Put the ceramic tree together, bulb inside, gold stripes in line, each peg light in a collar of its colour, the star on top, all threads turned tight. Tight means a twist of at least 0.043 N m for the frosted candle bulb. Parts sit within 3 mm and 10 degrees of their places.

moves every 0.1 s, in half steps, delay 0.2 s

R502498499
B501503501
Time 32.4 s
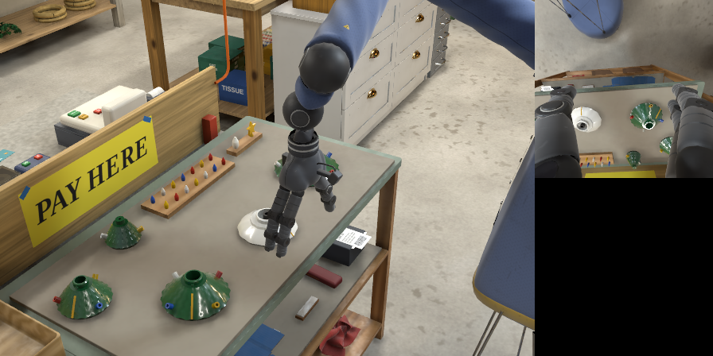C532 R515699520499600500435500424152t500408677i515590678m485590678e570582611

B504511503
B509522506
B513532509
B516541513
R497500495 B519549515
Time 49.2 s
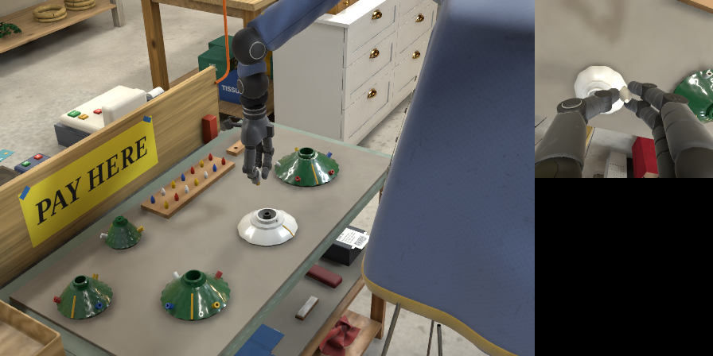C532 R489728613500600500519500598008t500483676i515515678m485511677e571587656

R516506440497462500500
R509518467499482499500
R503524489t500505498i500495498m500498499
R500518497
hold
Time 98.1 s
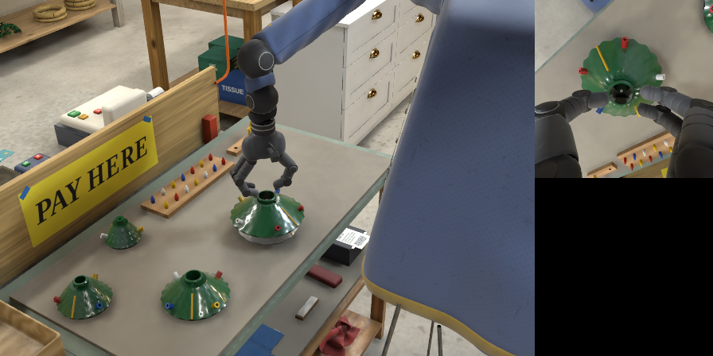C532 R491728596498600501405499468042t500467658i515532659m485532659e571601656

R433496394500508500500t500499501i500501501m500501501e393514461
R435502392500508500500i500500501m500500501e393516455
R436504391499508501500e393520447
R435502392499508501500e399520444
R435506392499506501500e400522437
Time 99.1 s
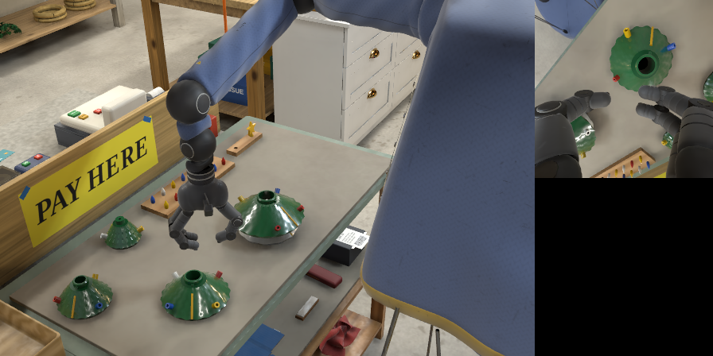C532 R456729541498600500402498481039t500469658i515531660m485530660e514608625

R485526472e474504472
R497526492
R503518500
R503504500
hold
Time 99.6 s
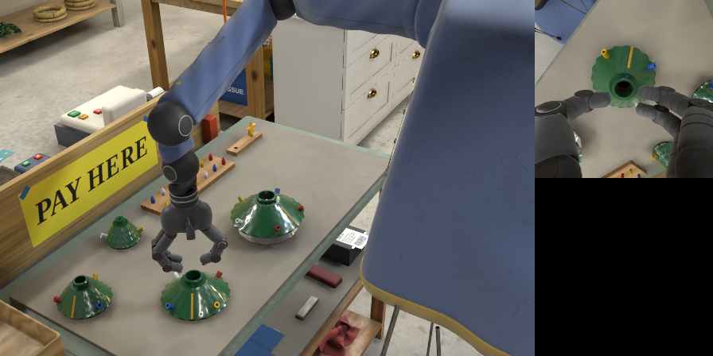C532 R451736534498600499402498482039t500469658i515531660m485530660e506608617

hold
hold
hold
hold
hold
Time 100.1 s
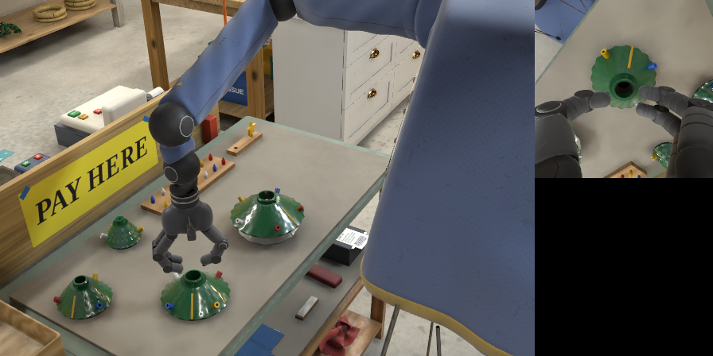C532 R451736533498600499402498482039t500469658i515531660m485530660e507608618

hold
R500518497503502500500
R501538496
R503542497
R501530499500502500500
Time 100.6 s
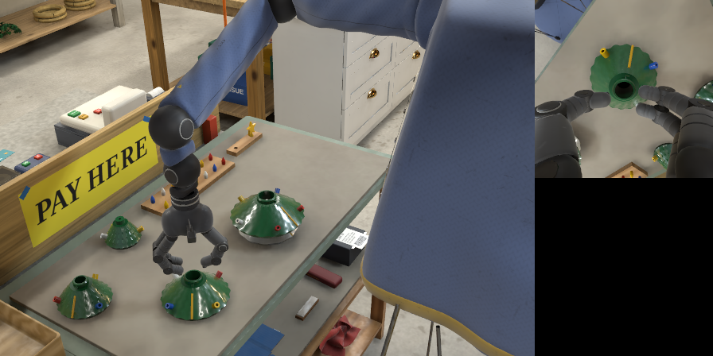C532 R452740533498600500401498483039t500469658i515531660m485530660e506611616

R501518499
hold
hold
R500498497t500504500i500496500m500496500
Rt500505500i500495500m500495500
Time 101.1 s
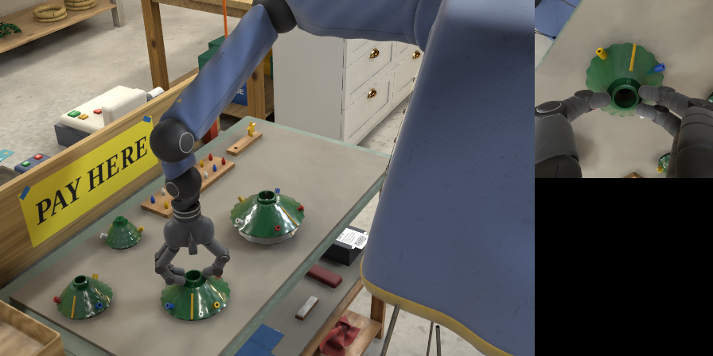C532 R452745534498600500401498484039t500469658i515531660m485530660e506615616

Rt500500501i500495500m500495500
Rt500499500i500499500m500500499
Rt500506497i500494497m500495498
Rt500514494i500489495m500490496
Rt500518491i500485493m500487494
Rt500517492
R500496497t500518492i500484493m500485494
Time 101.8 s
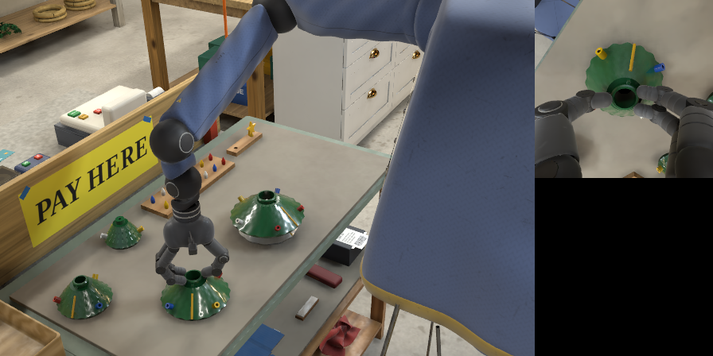C532 R452745534498600500401498484033t500472658i515528660m485527660e506615616

R500484497e497488500
R500472497e500476506
R501474496e501486504
hold
R501494499
hold
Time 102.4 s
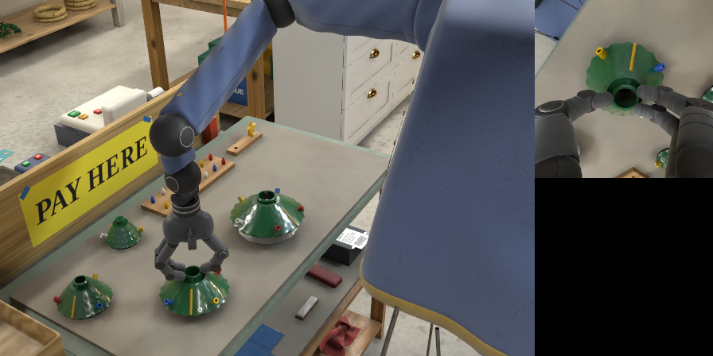C532 R452741533498600500401498484033t500472659i515528660m485527660e506612616

hold
hold
R506476506500496500500
R513456515500492500500
R528446541500482500500
